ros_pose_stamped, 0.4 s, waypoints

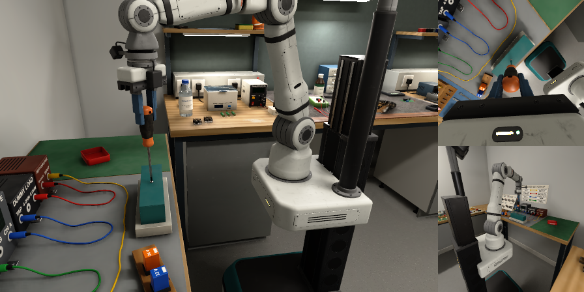R 529 183 261, 1 0 -100, -65 -76 -1, 31. Base. Camera 478 882 481, -17 -90 -39, -98 17 2
pose: {position: {x: 0.5290, y: 0.1833, z: 0.2614}, orientation: {x: -0.939, y: 0.344, z: -0.002, w: 0.002}}
gripper: {position: 0.0308}
base: {forward: 0.0000, left: 0.0000, turn_left: 0.000}

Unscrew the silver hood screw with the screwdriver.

pose: {position: {x: 0.5292, y: 0.1851, z: 0.2562}, orientation: {x: -0.989, y: -0.146, z: -0.004, w: -0.001}}
gripper: {position: 0.0211}
base: {forward: 0.0000, left: 0.0000, turn_left: 0.001}
